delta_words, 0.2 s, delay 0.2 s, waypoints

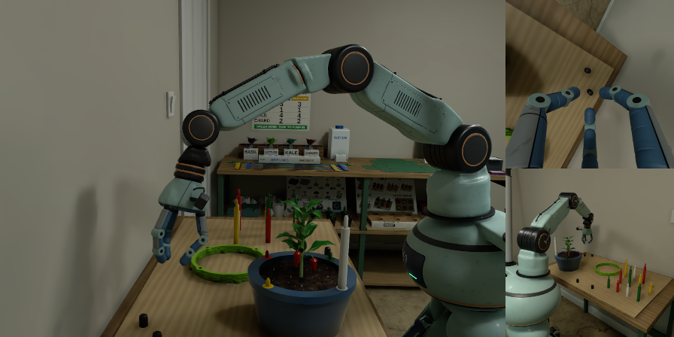R -152 323 784, -19 94 -27, -98 -18 5, 34, tips 0 -25 147, 22 13 147, -21 13 147. Base. Camera 1257, 0 19 98, 100 -2 0

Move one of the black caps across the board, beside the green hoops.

R left 52 down 92 away 25 tipnear 1 cw 3 tipleft 1 open 1t500499499i500500500m499500499 B500499500
